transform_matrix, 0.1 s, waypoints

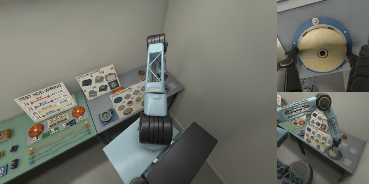R 429 -556 37, 5 -4 -100, -46 -89 1, 152, tips 0 -93 176, 30 119 162, 0 90 178, -30 121 160. Base. Camera -6 155 1132, 43 -38 -82, -67 -75 0
matrix: 0.887 -0.458 0.053 0.429 -0.457 -0.889 -0.038 -0.556 0.064 0.010 -0.998 0.037; gripper: 0.152; thumb: 0.000 -0.093 0.176; index: 0.030 0.119 0.162; middle: 0.000 0.090 0.178; ring: -0.030 0.121 0.160
base: 0.000 0.000 0.000

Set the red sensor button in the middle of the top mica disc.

matrix: 0.892 -0.448 0.056 0.429 -0.448 -0.894 -0.028 -0.556 0.062 0.000 -0.998 0.037; index: 0.030 0.124 0.158; ring: -0.030 0.124 0.157
